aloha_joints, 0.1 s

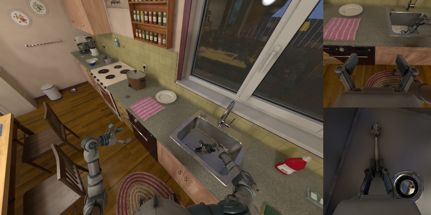R joints 20 47 -32 57 -83 53 -80, 485 -426 80, 35 47 -81, 80 -60 -1, 8. L joints 25 14 6 118 -118 96 -29, 507 162 461, 48 -72 -50, -83 -56 0, 96. Torso joints 475. Base. Head -9 44. Camera 69 -15 1105, 71 -11 -69, -15 -99 0
[0.434, 0.245, 0.108, 2.061, -2.063, 1.672, -0.508, 1.00, 0.349, 0.825, -0.559, 1.000, -1.450, 0.917, -1.399, 0.08, 0.475, 0.000, 0.000, 0.000, -0.152, 0.760]

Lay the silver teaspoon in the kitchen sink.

[0.435, 0.245, 0.108, 2.059, -2.064, 1.672, -0.508, 1.00, 0.357, 0.824, -0.572, 0.998, -1.468, 0.917, -1.381, 0.00, 0.475, 0.000, 0.000, 0.000, -0.152, 0.760]
